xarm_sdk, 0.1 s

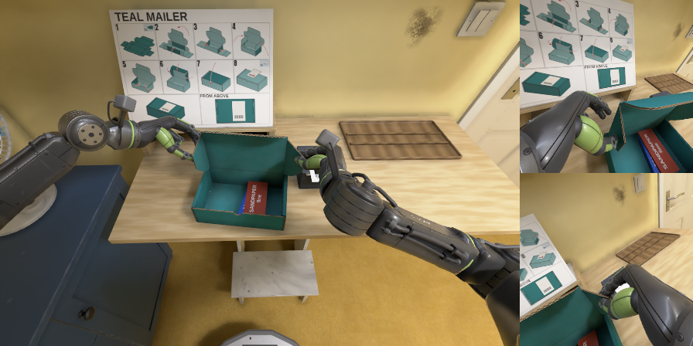R 486 -95 1026, 61 56 -55, 68 -73 1, 0, tips 15 39 124, 22 51 125, 8 51 125, -10 41 57, -22 40 51. L 530 163 1012, -6 -69 -72, -99 10 -1, 40, tips 15 -19 124, 24 -75 125, 6 -74 126, -10 -41 66, -21 -40 59. Base. Head 0 49. Camera 101 1 1410, 66 0 -75, 0 -100 0
right.set_servo_cartesian([485.6, -95.4, 1026.0, 179.1, -56.5, 43.6])
right.set_gripper_position(0)
right.move_thumb(15.4, 38.9, 123.7)
right.move_index(21.5, 51.2, 125.4)
right.move_middle(8.5, 51.1, 124.8)
right.move_ring(-9.7, 41.2, 57.1)
right.move_little(-21.6, 40.5, 51.5)
left.set_servo_cartesian([530.4, 163.5, 1011.8, -179.2, -44.0, -96.4])
left.set_gripper_position(353)
left.move_thumb(14.7, -19.5, 124.1)
left.move_index(23.6, -74.7, 125.3)
left.move_middle(6.0, -74.1, 125.5)
left.move_ring(-9.7, -40.5, 66.0)
left.move_little(-21.5, -39.5, 59.3)
base.move(0.0, 0.0, 0.0)
head.move(0.0, 48.6)

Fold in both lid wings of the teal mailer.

right.set_servo_cartesian([482.3, -89.4, 1025.3, 179.9, -57.8, 39.5])
right.move_thumb(18.7, 65.7, 111.6)
right.move_index(20.4, 38.5, 119.0)
right.move_middle(5.3, 39.0, 117.5)
right.move_ring(-9.7, 41.7, 56.7)
right.move_little(-21.4, 41.1, 50.8)
left.set_servo_cartesian([528.3, 148.9, 1011.5, -179.2, -44.0, -96.5])
left.set_gripper_position(358)
left.move_thumb(15.5, -18.8, 124.3)
left.move_index(23.6, -75.4, 125.2)
left.move_middle(6.0, -74.2, 125.6)
left.move_ring(-9.7, -40.5, 66.1)
left.move_little(-21.3, -39.5, 58.6)
